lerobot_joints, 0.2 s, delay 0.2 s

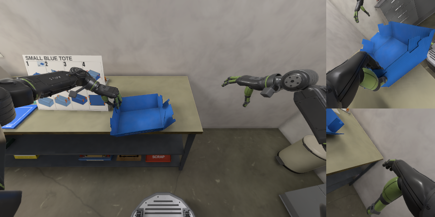R joints 41 60 -18 97 77 -66 -14, 549 -352 158, 25 7 -97, 83 50 25, 96, tips 15 -22 118, 21 116 118, 4 116 119, -12 117 116, -28 114 96. L joints 99 42 -123 57 -19 71 83, 549 250 74, -2 -17 -98, 0 98 -17, 0, tips 17 -31 123, 21 -47 124, 5 -45 124, -11 -44 121, -27 -48 109. Torso joints 370. Base. Head 0 46. Camera 103 -1 520, 70 0 -72, 0 -100 0
{"right_j1.pos": 40.5, "right_j2.pos": 60.1, "right_j3.pos": -18.4, "right_j4.pos": 97.2, "right_j5.pos": 77.0, "right_j6.pos": -65.7, "right_j7.pos": -14.4, "right_grip.pos": 100, "right_thumb_x.pos": 15.5, "right_thumb_y.pos": -22.4, "right_thumb_z.pos": 117.8, "right_index_x.pos": 20.9, "right_index_y.pos": 115.8, "right_index_z.pos": 118.4, "right_middle_x.pos": 4.2, "right_middle_y.pos": 116.5, "right_middle_z.pos": 119.3, "right_ring_x.pos": -12.4, "right_ring_y.pos": 117.0, "right_ring_z.pos": 115.7, "right_little_x.pos": -28.0, "right_little_y.pos": 113.5, "right_little_z.pos": 95.6, "left_j1.pos": 98.7, "left_j2.pos": 41.8, "left_j3.pos": -122.6, "left_j4.pos": 57.0, "left_j5.pos": -19.4, "left_j6.pos": 71.3, "left_j7.pos": 83.3, "left_grip.pos": 0, "left_thumb_x.pos": 17.2, "left_thumb_y.pos": -31.3, "left_thumb_z.pos": 123.3, "left_index_x.pos": 20.7, "left_index_y.pos": -46.9, "left_index_z.pos": 124.4, "left_middle_x.pos": 5.0, "left_middle_y.pos": -45.1, "left_middle_z.pos": 124.3, "left_ring_x.pos": -11.5, "left_ring_y.pos": -44.2, "left_ring_z.pos": 120.5, "left_little_x.pos": -27.1, "left_little_y.pos": -47.9, "left_little_z.pos": 108.5, "t1.pos": 369.6, "forward.pos": 0.0, "left.pos": 0.0, "turn_left.pos": 0.0, "pan.pos": 0.0, "tilt.pos": 45.8}

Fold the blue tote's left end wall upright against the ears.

{"right_j1.pos": 40.6, "right_j2.pos": 60.0, "right_j3.pos": -18.5, "right_j4.pos": 97.3, "right_j5.pos": 76.9, "right_j6.pos": -65.8, "right_j7.pos": -14.4, "right_grip.pos": 100, "right_thumb_x.pos": 62.5, "right_thumb_y.pos": 15.6, "right_thumb_z.pos": 119.8, "right_index_x.pos": 22.9, "right_index_y.pos": 124.8, "right_index_z.pos": 113.4, "right_middle_x.pos": 4.2, "right_middle_y.pos": 125.5, "right_middle_z.pos": 118.3, "right_ring_x.pos": -13.4, "right_ring_y.pos": 122.0, "right_ring_z.pos": 113.7, "right_little_x.pos": -29.0, "right_little_y.pos": 114.5, "right_little_z.pos": 94.6, "left_j1.pos": 98.5, "left_j2.pos": 41.7, "left_j3.pos": -122.5, "left_j4.pos": 56.9, "left_j5.pos": -19.4, "left_j6.pos": 71.3, "left_j7.pos": 83.1, "left_grip.pos": 0, "left_thumb_x.pos": 17.1, "left_thumb_y.pos": -58.2, "left_thumb_z.pos": 112.3, "left_index_x.pos": 18.6, "left_index_y.pos": -27.7, "left_index_z.pos": 114.2, "left_middle_x.pos": 5.0, "left_middle_y.pos": -36.1, "left_middle_z.pos": 118.7, "left_ring_x.pos": -11.3, "left_ring_y.pos": -43.3, "left_ring_z.pos": 120.0, "left_little_x.pos": -26.9, "left_little_y.pos": -47.8, "left_little_z.pos": 108.5, "t1.pos": 369.6, "forward.pos": 0.0, "left.pos": 0.0, "turn_left.pos": 0.0, "pan.pos": 0.0, "tilt.pos": 45.8}
